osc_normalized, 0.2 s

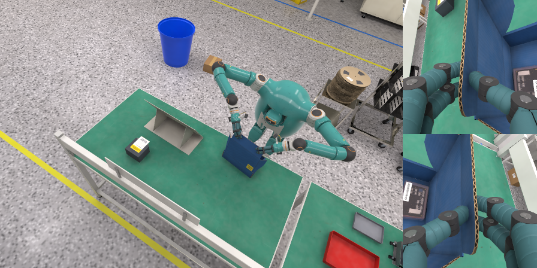R 521 -66 279, 45 71 -55, 78 -1 62, 0, tips 0 -8 144, 12 8 147, -12 4 146. L 521 82 278, 44 -71 -55, -78 0 -62, 0, tips 0 6 145, 12 -10 147, -12 -6 146. Base. Camera 1404 208 1464, -50 -31 -81, -64 76 10

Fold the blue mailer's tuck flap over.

[-0.034, 0.000, -0.030, -0.012, -0.233, 0.004, 1.00, 0.000, -0.007, 0.006, 0.000, -0.014, -0.003, 0.000, 0.000, 0.000, -0.035, 0.005, -0.032, -0.001, -0.229, 0.001, 1.00, 0.000, 0.009, 0.006, 0.000, 0.000, 0.000, 0.000, 0.000, 0.000, 0.000, 0.000, 0.000]
